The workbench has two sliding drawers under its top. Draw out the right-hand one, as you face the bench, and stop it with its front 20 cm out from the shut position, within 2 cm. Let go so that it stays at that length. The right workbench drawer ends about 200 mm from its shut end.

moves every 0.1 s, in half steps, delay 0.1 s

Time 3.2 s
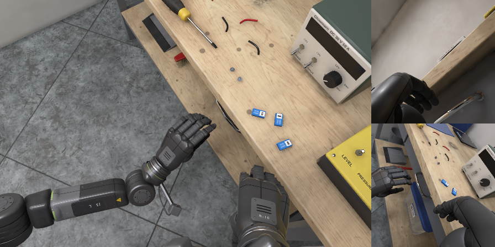C568 R521635263500600500525500597096t515488623i521606624m504606625r487607622l472604602e567620191 L509672313573526563480597483033t515477624i521429626m504429625r488428622l472426609e395667261

hold
L507498503
L519500511
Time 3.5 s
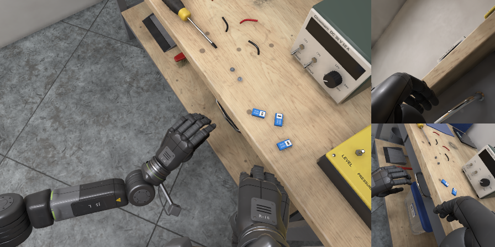C568 R521635263500600500525500597096t515488623i521606624m504606625r487607622l472604602e567620191 L510673314573526563480597483033t515477624i521429626m504429625r488428622l472426609e395667261

L535500519
L544502525e565466508
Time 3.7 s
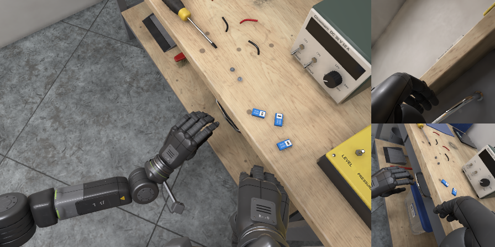C568 R521635263500600500525500597096t515488623i521606624m504606625r487607622l472604602e567620191 L513673316573526563480597483033t515477624i521429626m504429625r488428622l472426609e400665261

L545500527
L540498527500500500500t500497500i500503500m500503500r500503500l500503500
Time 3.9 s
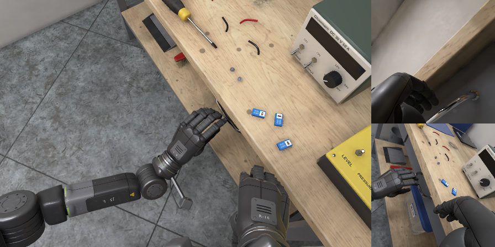C568 R521635263500600500525500597096t515488623i521606624m504606625r487607622l472604602e567620191 L519673319574525563481597484033t515477624i521429626m504429625r488428622l472426609e408661262

L531498519t500495500i500505500m500505500r500505500l500505500
L521496512t500495500i500506500m500505500r500505500l500505500
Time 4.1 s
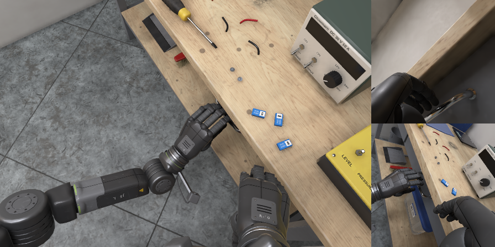C568 R521635263500600500525500597096t515488623i521606624m504606625r487607622l472604602e567620191 L523673321574526562480597483028t515475624i521432626m504431625r488431622l472429609e414658261

L511496505t500496500i500506500m500505500r500505500l500505500
Lt500496500i500506500m500505500r500505500l500505500
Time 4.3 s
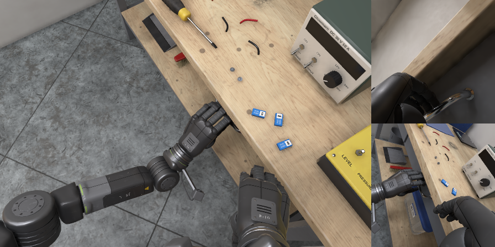C568 R521635263500600500525500597096t515488623i521606624m504606625r487607622l472604602e567620191 L524673322574526562480597483022t516472624i521435626m504434625r488434622l472432609e417657260

Lt499496500i500506500m500505500r500505500l500505500
Lt499496500i500506500m500505500r500505500l500505500
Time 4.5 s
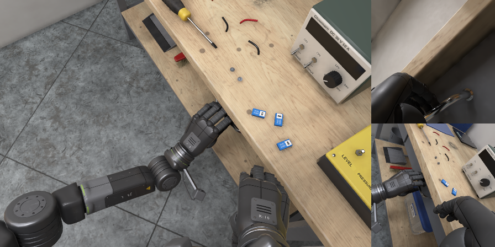C568 R521635263500600500525500597096t515488623i521606624m504606625r487607622l472604602e567620191 L524673322574526563480597483018t516470624i521438626m504437625r488436622l472435609e417657260

Lt500496500i500506500m500505500r500505500l500505500
Lt500496500i500506500m500505500r500505500l500505500
